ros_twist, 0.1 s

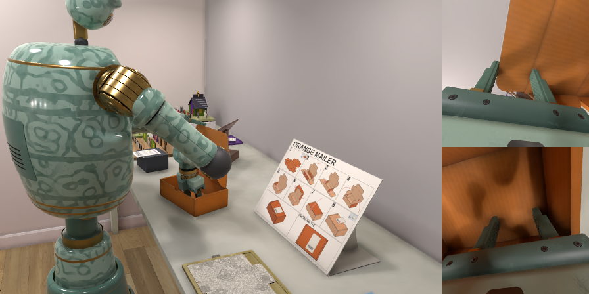R 394 -76 816, 18 -1 -98, -5 -100 0, 60. L 506 29 1048, 94 -21 -28, -28 0 -96, 57. Base. Camera -445 -1137 1456, 64 71 -30, 75 -67 3

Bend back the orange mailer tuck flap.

right_twist: {linear: {x: 0.000, y: 0.000, z: 0.000}, angular: {x: 0.00, y: 0.00, z: 0.00}}
right_gripper: {position: 0.060}
left_twist: {linear: {x: -0.042, y: 0.000, z: -0.033}, angular: {x: -0.03, y: -0.69, z: 0.00}}
left_gripper: {position: 0.056}
cmd_vel: {linear: {x: 0.000, y: 0.000}, angular: {z: 0.00}}
